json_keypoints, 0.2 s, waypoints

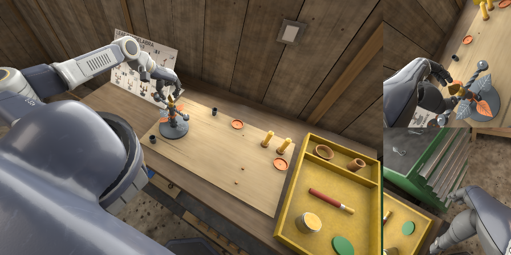R 288 -405 205, 51 47 -72, 33 -88 -34, 96, tips 15 -12 123, 21 106 124, 4 106 125, -13 107 122, -28 104 102. L 442 477 209, 0 0 -100, -90 43 0, 29, tips 16 -25 125, 24 -69 126, 6 -69 125, -10 -41 64, -21 -40 59. Base. Head 41 51. Camera 89 51 689, 47 41 -78, 66 -75 0
{"right": {"points": [227.0, -461.5, 291.5, 268.6, -354.1, 224.5, 306.9, -456.2, 184.9], "thumb": [14.9, -12.0, 123.1], "index": [21.1, 105.6, 124.2], "middle": [3.9, 106.3, 125.3], "ring": [-12.6, 106.7, 121.6], "little": [-28.2, 104.4, 102.2]}, "left": {"points": [441.8, 476.7, 329.1, 419.9, 487.1, 209.0, 464.0, 466.0, 209.1], "thumb": [15.7, -25.0, 124.6], "index": [24.0, -68.7, 125.7], "middle": [6.2, -69.0, 124.8], "ring": [-9.6, -40.8, 64.1], "little": [-21.5, -39.6, 59.0]}, "base": [0.0, 0.0, 0.000], "head": [0.716, 0.898]}

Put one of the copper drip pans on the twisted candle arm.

{"right": {"points": [226.9, -462.1, 291.2, 268.6, -354.6, 224.3, 306.9, -456.6, 184.7]}, "left": {"points": [442.0, 477.1, 367.3, 419.9, 487.2, 247.3, 463.6, 465.8, 247.4], "thumb": [15.5, -25.2, 124.6], "index": [24.0, -68.6, 125.7], "middle": [6.2, -68.8, 124.7], "ring": [-9.6, -39.9, 65.7], "little": [-21.2, -39.5, 58.6]}, "base": [-0.2, 0.1, 0.001], "head": [0.715, 0.898]}
